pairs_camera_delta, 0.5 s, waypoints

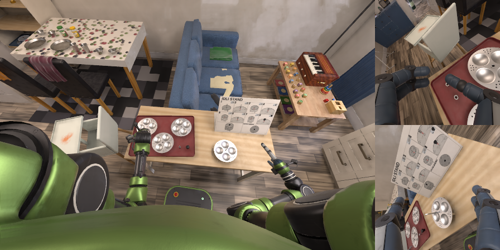R 472 170 816, -8 -43 90, 55 73 40, 126, tips 0 -75 146, 12 74 147, -12 74 147. L -365 73 917, -76 13 63, 53 -42 73, 25, tips 0 22 129, 12 -21 130, -12 -21 130. Base. Camera 1027, 0 -49 -87

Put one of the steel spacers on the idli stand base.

R: position x=-1 y=+2 z=-2 rotation rx=+0.2 ry=+0.1 rz=+0.0 | L: position x=-1 y=+2 z=-2 rotation rx=+0.1 ry=+0.1 rz=+0.0 grip=+1 thumb thumb_x=+0 thumb_y=+0 thumb_z=+0 index index_x=+0 index_y=+0 index_z=+0 middle middle_x=+0 middle_y=+0 middle_z=+0 | base forward=+39 left=-6 turn_left=+0.0
